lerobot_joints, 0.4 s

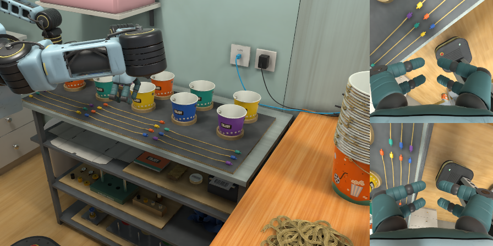R joints 110 61 -113 122 -84 78 37, 404 -211 189, 1 4 -100, -93 -37 -2, 19, tips 19 -16 109, 19 19 109, -19 19 109, -19 -19 109. L joints 111 44 -115 118 -82 72 -51, 412 135 181, 2 -3 -100, -51 -86 2, 19, tips 19 17 109, 19 -18 109, -19 -18 109, -19 18 109. Torso joints 647. Base. Camera -324 -971 707, 70 51 -50, 59 -81 1
{"right_j1.pos": 109.6, "right_j2.pos": 60.8, "right_j3.pos": -112.6, "right_j4.pos": 122.3, "right_j5.pos": -84.2, "right_j6.pos": 78.4, "right_j7.pos": 37.4, "right_grip.pos": 17, "right_thumb_x.pos": 18.6, "right_thumb_y.pos": -16.1, "right_thumb_z.pos": 108.9, "right_index_x.pos": 18.6, "right_index_y.pos": 18.8, "right_index_z.pos": 108.9, "right_middle_x.pos": -18.6, "right_middle_y.pos": 18.8, "right_middle_z.pos": 108.9, "right_ring_x.pos": -18.6, "right_ring_y.pos": -18.8, "right_ring_z.pos": 108.9, "left_j1.pos": 111.1, "left_j2.pos": 43.8, "left_j3.pos": -115.4, "left_j4.pos": 117.8, "left_j5.pos": -81.5, "left_j6.pos": 71.7, "left_j7.pos": -51.4, "left_grip.pos": 17, "left_thumb_x.pos": 18.6, "left_thumb_y.pos": 16.7, "left_thumb_z.pos": 109.2, "left_index_x.pos": 18.6, "left_index_y.pos": -18.2, "left_index_z.pos": 109.1, "left_middle_x.pos": -18.6, "left_middle_y.pos": -18.2, "left_middle_z.pos": 109.1, "left_ring_x.pos": -18.6, "left_ring_y.pos": 18.3, "left_ring_z.pos": 109.1, "t1.pos": 647.4, "forward.pos": 0.0, "left.pos": 0.0, "turn_left.pos": 0.0}

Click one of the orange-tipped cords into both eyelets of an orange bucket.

{"right_j1.pos": 105.3, "right_j2.pos": 60.9, "right_j3.pos": -114.5, "right_j4.pos": 122.9, "right_j5.pos": -89.1, "right_j6.pos": 73.8, "right_j7.pos": -8.8, "right_grip.pos": 10, "right_thumb_x.pos": 18.6, "right_thumb_y.pos": -15.8, "right_thumb_z.pos": 108.4, "right_index_x.pos": 18.6, "right_index_y.pos": 15.5, "right_index_z.pos": 108.8, "right_middle_x.pos": -18.6, "right_middle_y.pos": 16.0, "right_middle_z.pos": 108.8, "right_ring_x.pos": -18.6, "right_ring_y.pos": -16.0, "right_ring_z.pos": 108.8, "left_j1.pos": 106.8, "left_j2.pos": 37.2, "left_j3.pos": -115.8, "left_j4.pos": 118.5, "left_j5.pos": -86.2, "left_j6.pos": 67.2, "left_j7.pos": -55.7, "left_grip.pos": 9, "left_thumb_x.pos": 18.6, "left_thumb_y.pos": 15.3, "left_thumb_z.pos": 109.3, "left_index_x.pos": 18.6, "left_index_y.pos": -15.8, "left_index_z.pos": 109.7, "left_middle_x.pos": -18.6, "left_middle_y.pos": -15.8, "left_middle_z.pos": 109.7, "left_ring_x.pos": -18.6, "left_ring_y.pos": 15.8, "left_ring_z.pos": 109.7, "t1.pos": 646.1, "forward.pos": 0.0, "left.pos": 0.0, "turn_left.pos": 0.0}
